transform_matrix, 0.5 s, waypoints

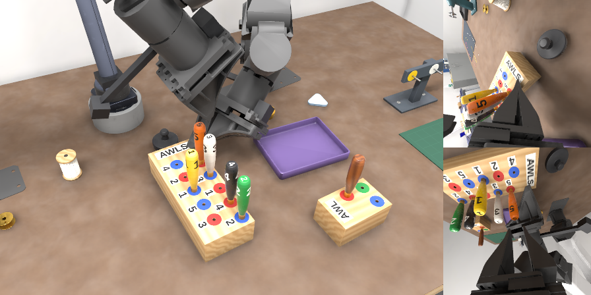R 237 56 152, 1 58 -82, -100 5 2, 25. L 194 60 55, 19 -71 -68, -25 63 -73, 0. Camera 632 -168 504, -61 40 -69, 54 84 0
right matrix: -0.055 -0.998 0.009 0.237 -0.814 0.050 0.578 0.056 -0.578 0.024 -0.816 0.152; gripper: 0.025
left matrix: -0.949 -0.251 0.189 0.194 -0.308 0.634 -0.709 0.060 0.058 -0.731 -0.680 0.055; gripper: 0.000

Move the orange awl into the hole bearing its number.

right matrix: -0.050 -0.999 0.014 0.235 -0.815 0.049 0.578 0.056 -0.578 0.018 -0.816 0.111
left matrix: -0.949 -0.251 0.189 0.195 -0.309 0.634 -0.709 0.061 0.058 -0.731 -0.680 0.055
